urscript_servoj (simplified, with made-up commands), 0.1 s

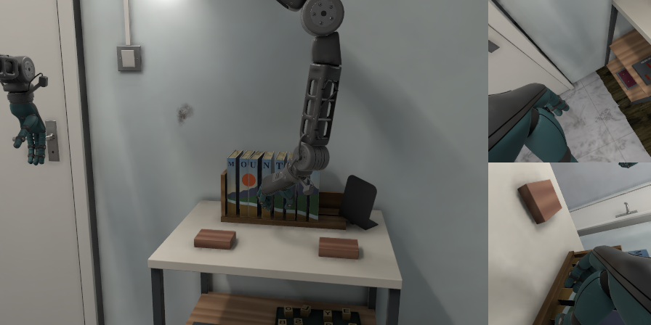R joints -21 58 -66 67 -126 -43 121, 111 -438 74, 52 -24 -82, 38 93 -3, 41, tips 14 19 124, 21 74 125, 4 75 125, -13 75 122. L joints -40 18 -6 127 12 -81 1, 171 241 246, -55 11 -83, -80 23 56, 96, tips 15 12 123, 21 -106 124, 4 -106 125, -13 -107 122. Torso joints 716. Base. Camera -1154 -115 507, 96 -17 -23, -18 -98 0
right: servoj([-0.3639, 1.0055, -1.1559, 1.1739, -2.2055, -0.7571, 2.1098])
right: rq_move(147)
right: set_thumb([0.014, 0.019, 0.124])
right: set_index([0.021, 0.074, 0.125])
right: set_middle([0.004, 0.075, 0.125])
right: set_ring([-0.013, 0.075, 0.122])
left: servoj([-0.7064, 0.3158, -0.1039, 2.2139, 0.2072, -1.4114, 0.0111])
left: rq_move(0)
left: set_thumb([0.015, 0.012, 0.123])
left: set_index([0.021, -0.106, 0.124])
left: set_middle([0.004, -0.106, 0.125])
left: set_ring([-0.013, -0.107, 0.122])
set_torso([0.716])
set_base([0.000, 0.000, 0.0000])

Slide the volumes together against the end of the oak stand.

right: servoj([-0.5121, 1.0607, -1.0518, 1.2729, -2.0334, -0.7536, 1.9533])
right: rq_move(148)
right: set_index([0.021, 0.075, 0.125])
right: set_ring([-0.012, 0.075, 0.122])
left: servoj([-0.7067, 0.3160, -0.1042, 2.2130, 0.2061, -1.4102, 0.0111])
set_base([0.000, 0.000, -0.0001])
